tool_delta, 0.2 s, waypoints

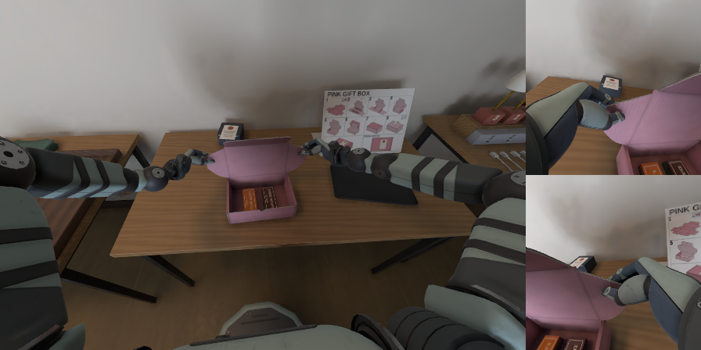R 139 461 504, -86 49 12, 13 -1 99, 0, tips 13 33 104, 17 43 104, 3 43 105, -10 44 102. L -182 464 465, 81 50 32, 36 1 -93, 0, tips 13 -34 104, 18 -43 105, 4 -45 104, -10 -46 102. Base. Camera 1454, 0 76 65, 100 0 0

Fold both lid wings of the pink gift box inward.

R500500500495500503500t505530482i499483491m501489494r501494498 L500502501506500497500t505469482i497521488m500507496r501505498 B500500500
